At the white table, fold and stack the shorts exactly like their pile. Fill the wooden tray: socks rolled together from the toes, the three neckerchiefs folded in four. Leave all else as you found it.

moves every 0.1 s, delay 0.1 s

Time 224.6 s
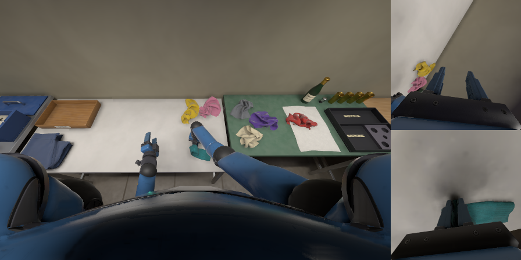C560 R501732347497599490597500476015e532632292 L434672338482528594455412517050e449641204 E500560

L495508501497493486500
L495508501497493486500
L495508500497493486500
L496508500497493486500
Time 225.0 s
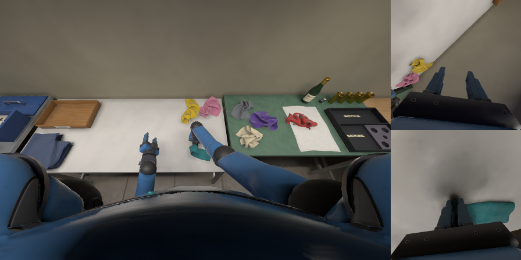C560 R501732347497599490597500476015e532632292 L432676338479535591436425514050e449642206 E500560

L498508500497493486500
L499508500497494487500
L499508500497494487500
L500508500497493486500
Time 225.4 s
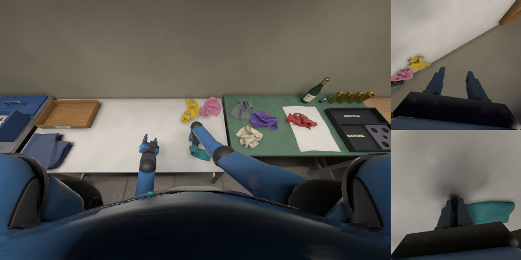C560 R501732347497599490597500476015e532632292 L431679338478544587420440510050e449643208 E500560

L501508499497493486500
L502507499497494486500
L502507499497494486500
L503507499497494487500
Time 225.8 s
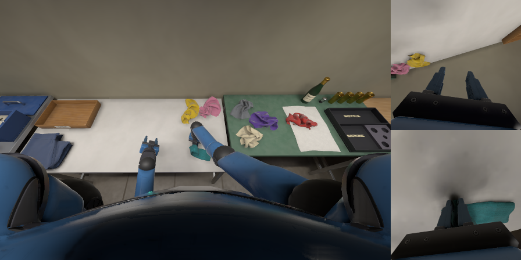C560 R501732347497599490597500476015e532632292 L431683338480552583409459504050e449643210 E500560

L502505499498497492500
hold
hold
L500499500
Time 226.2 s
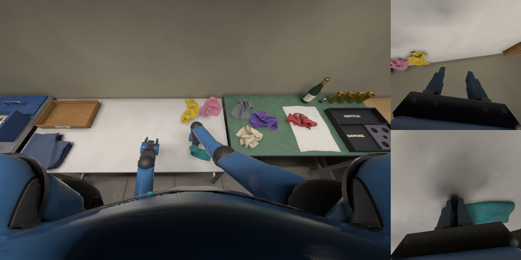C560 R501732347497599490597500476015e532632292 L432685338482556581405468501050e449644211 E500560

hold
hold
R500500500500500500509
hold
R500500500500500500514
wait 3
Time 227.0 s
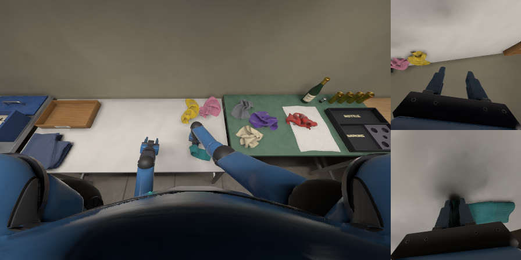C560 R501732347497599490597500476029e531632292 L432684338482556581405468501050e449644211 E500560

R500500500500500500514
hold
hold
hold
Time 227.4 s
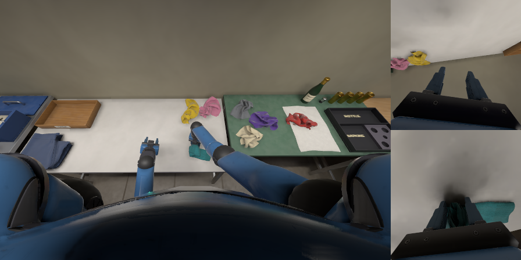C560 R501732347497599490597500476043e531632292 L432684338482556581405468501050e449644211 E500560

R500499500500500500515
hold
R500500499
hold
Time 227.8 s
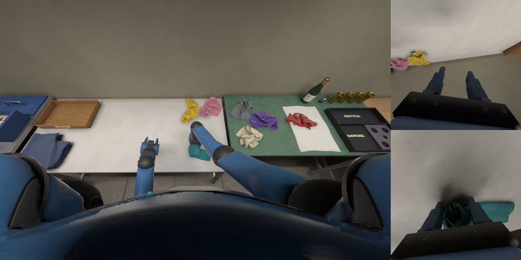C560 R501732348497599490597500476058e531632292 L432684338482556581405468501050e449644211 E500560

hold
hold
R500500500
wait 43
R500500500500500500514
hold
hold
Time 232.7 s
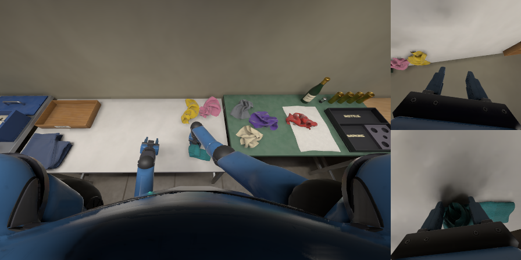C560 R501732347497599490597500476065e531632292 L432684338482556581405468501050e449644211 E500560

hold
hold
hold
R500497500
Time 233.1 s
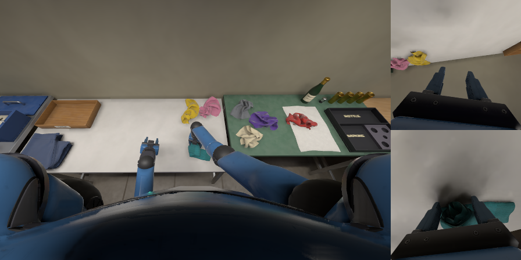C560 R501732347497599490597500476072e531632292 L432684338482556581405468501050e449644211 E500560

R500493500
R501487500
R501480500
R501477499
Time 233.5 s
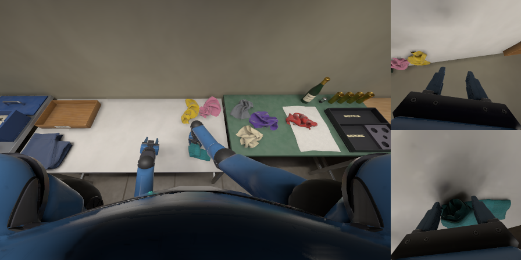C560 R501727347497599490597500476072e534635288 L432684338482556581405468501050e449644211 E500560

R502475499
R502478500
R502483500
R504489499500500500494
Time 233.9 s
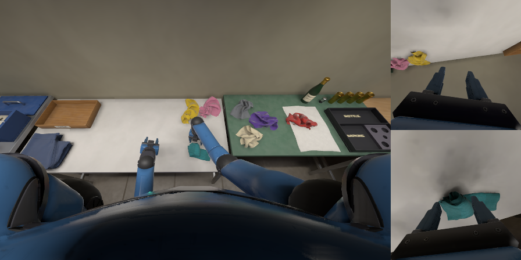C560 R502717348497599490597500476072e536638283 L432684338482556581405468501050e449644211 E500560

R508494497502501499500
R513497494503502499493
R518498490503502499500
R522498488503502499500
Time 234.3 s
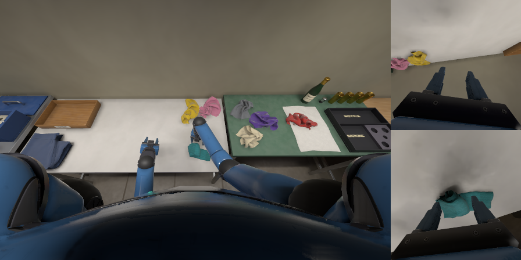C560 R507715345498600494596500473065e540642276 L432684338482556581405468501050e450644211 E500560

R523499486503502499493
R522499486503501499500
R519500487503501499493
R516501487503501499500
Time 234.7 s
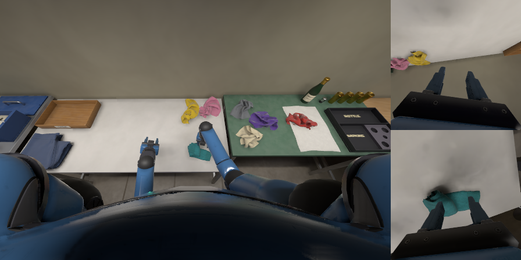C560 R517715339499600499596500471051e545646266 L432684338482556581405468501050e449644211 E500560

R513504487501501499497
R512508487500500500494 L500500500
R511511487500500500500
R509513486
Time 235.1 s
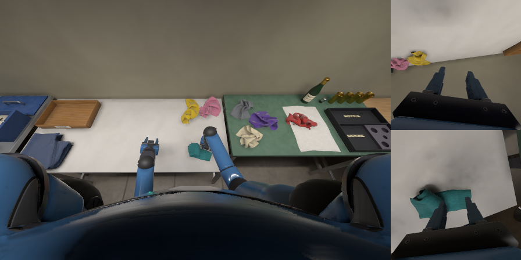C560 R522718333500600500596500471045e549648259 L432685338482556581405468501050e449644211 E500560

R508514487
R507512490500500500495
R504509492
R502505496
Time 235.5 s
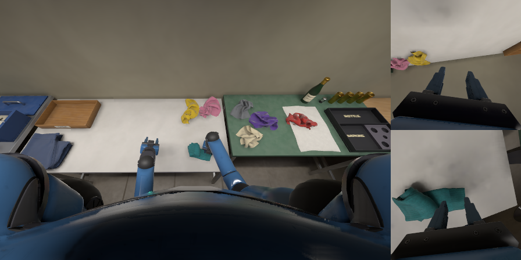C560 R525723329500600500596500470040e550649255 L432684338482556581405468501050e449644211 E500560

hold
hold
hold
R500501499500501500500
R500504499
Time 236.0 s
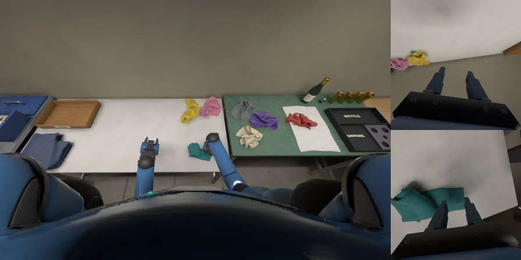C560 R525724328500600500595500470040e550649254 L432684338482556581405468501050e449644211 E500560

R500508498500501500500
R500510498500502500500
R499511497500502500500
R499511498500502500500
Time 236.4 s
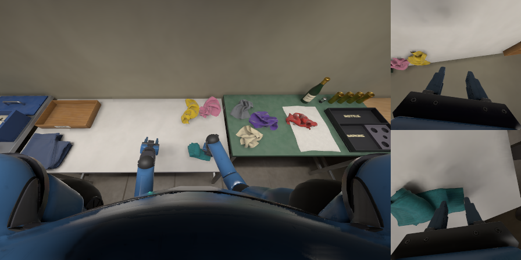C560 R525728327500600500595500468040e550649255 L432684338482556581405468501050e449644211 E500560

R500511498500502500500
R500509499
R500507499500501500500
R500506500
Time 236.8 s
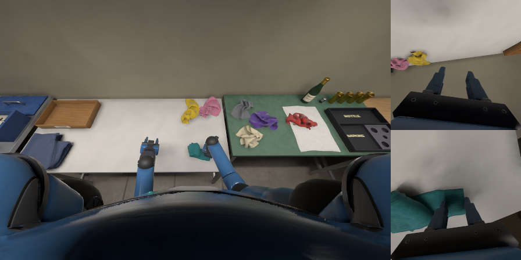C560 R525732327500600500594500466040e550649255 L432684338482556581405468501050e449644211 E500560

R500505500
R500504500
R500504500
hold
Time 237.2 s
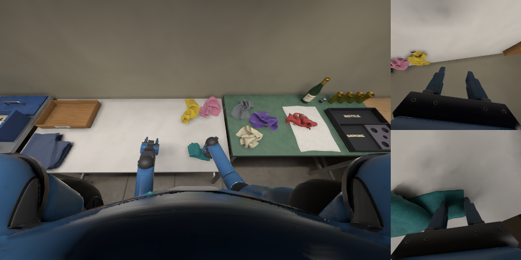C560 R525734327500600500594500465040e550649256 L432684338482556581405468501050e449644211 E500560

R500502500
hold
hold
R500502500500500500495
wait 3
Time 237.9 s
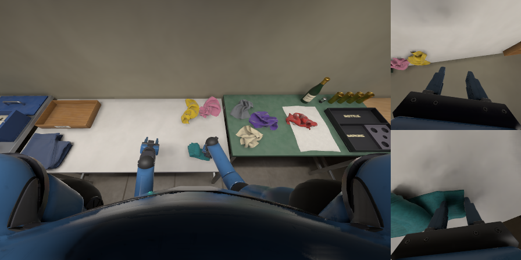C560 R525734327500600500594500465040e550649256 L432684338482556581405468501050e449644211 E500560

hold
hold
R501502499500500499496
R500502499
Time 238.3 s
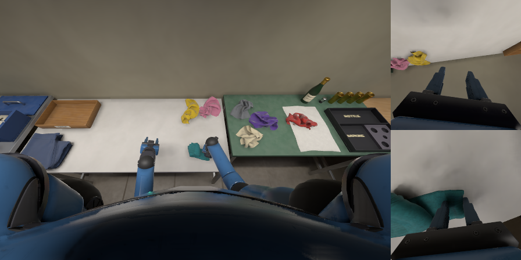C560 R525734327500600500594501465031e550649256 L432684338482556581405468501050e450644211 E500560

R499502499499500500495
R498502500
R498502500499500499496
R498502500500500499500
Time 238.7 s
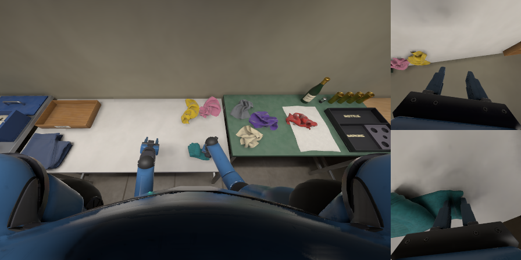C560 R524734327500600500594500465026e550648257 L432684338482556581405468501050e449644211 E500560

R498502500500500500495
R498502500
R498502500499500500496
R498502500
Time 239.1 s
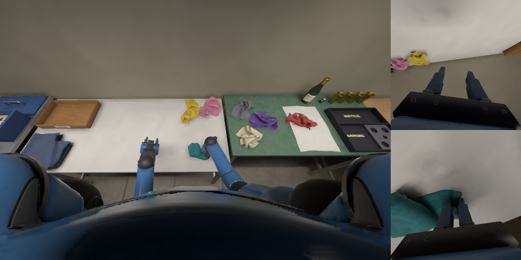C560 R523734328500600500594500465013e549648258 L432684338482556581405468501050e449644211 E500560

R498502500500500500496
R498502500
R498502500500500500497
R497502500
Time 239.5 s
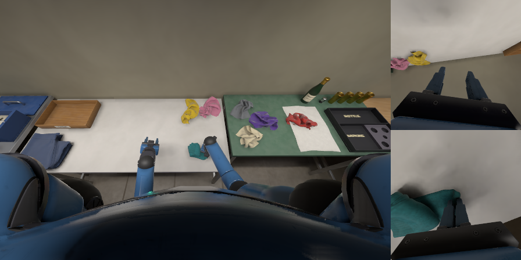C560 R522734328500600500594500465005e549648258 L432684338482556581405468501050e449644211 E500560

R498502500
R498502500
R497502501
R498502501499500500490
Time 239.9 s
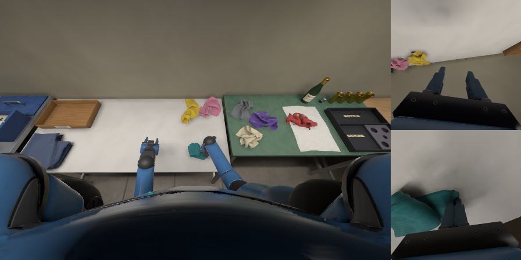C560 R521734329500600500594500465005e548648259 L432684338482556581405468501050e449644211 E500560

R499502500
hold
hold
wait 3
R500500499500499499500
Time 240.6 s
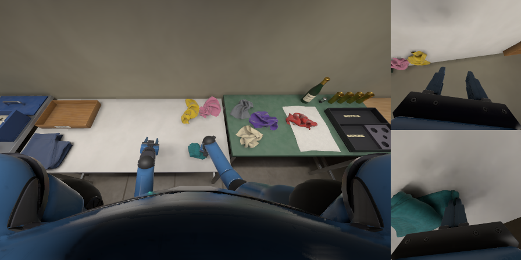C560 R521734329500600500594500465004e548648259 L432684338482556581405468501050e449644211 E500560

R499497499
R498493500
R498489501
R497487501500499500500
